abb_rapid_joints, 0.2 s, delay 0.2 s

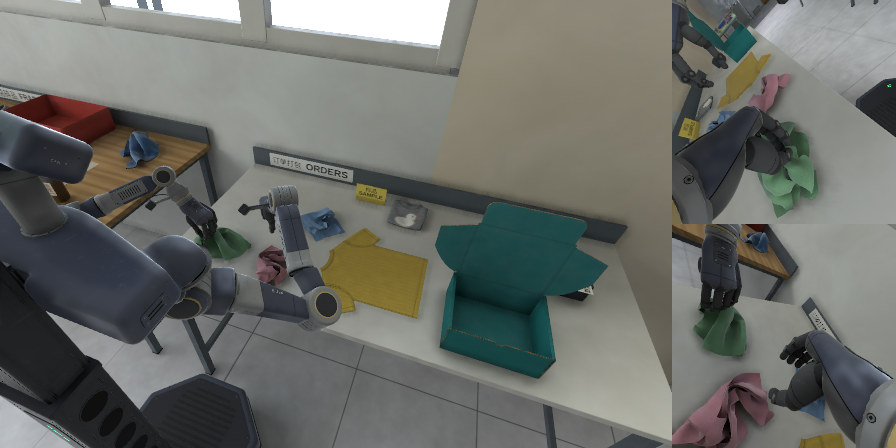R joints 56 64 -67 104 73 -73 -5, 504 -157 177, 7 10 -99, 72 68 12, 49, tips 15 15 124, 21 79 126, 4 79 125, -13 79 122, -28 82 109. L joints 40 59 -74 89 88 -81 -53, 449 77 80, 0 0 -100, 8 100 -1, 0, tips 15 -41 122, 21 -55 124, 4 -55 125, -13 -52 122, -28 -53 109. Torso joints 546. Base. Camera -229 -618 923, 72 23 -66, 33 -94 4
T_ROB_R: MoveAbsJ [56.0,64.4,-67.1,104.0,73.2,-72.5,-5.1], vmax, fine, tool0;
T_ROB_R: g_MoveTo 49.4;
T_ROB_R: Set_thumb [14.9,14.6,124.2];
T_ROB_R: Set_index [20.7,79.0,125.5];
T_ROB_R: Set_middle [4.1,79.2,125.1];
T_ROB_R: Set_ring [-12.6,79.5,121.6];
T_ROB_R: Set_little [-27.6,81.8,109.2];
T_ROB_L: MoveAbsJ [40.4,59.1,-73.5,89.1,87.7,-81.1,-53.2], vmax, fine, tool0;
T_ROB_L: g_MoveTo 0.0;
T_ROB_L: Set_thumb [15.3,-40.9,122.5];
T_ROB_L: Set_index [21.3,-54.9,124.3];
T_ROB_L: Set_middle [4.2,-54.8,124.8];
T_ROB_L: Set_ring [-12.7,-51.8,122.0];
T_ROB_L: Set_little [-27.8,-53.4,109.2];
Set_torso [545.8];
Set_base [0.0,0.0,0.0];

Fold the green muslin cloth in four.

T_ROB_R: MoveAbsJ [59.6,59.9,-65.5,104.1,77.6,-69.4,-14.1], vmax, fine, tool0;
T_ROB_R: g_MoveTo 49.2;
T_ROB_R: Set_thumb [14.9,14.5,124.2];
T_ROB_R: Set_ring [-12.6,79.6,121.7];
T_ROB_R: Set_little [-27.6,82.0,109.1];
T_ROB_L: MoveAbsJ [41.1,63.6,-67.9,91.5,92.3,-82.8,-46.6], vmax, fine, tool0;
T_ROB_L: Set_thumb [15.3,-43.9,121.5];
T_ROB_L: Set_index [21.1,-52.1,123.3];
T_ROB_L: Set_middle [4.2,-54.0,124.5];
T_ROB_L: Set_ring [-12.7,-52.5,122.0];
T_ROB_L: Set_little [-27.6,-53.9,109.2];
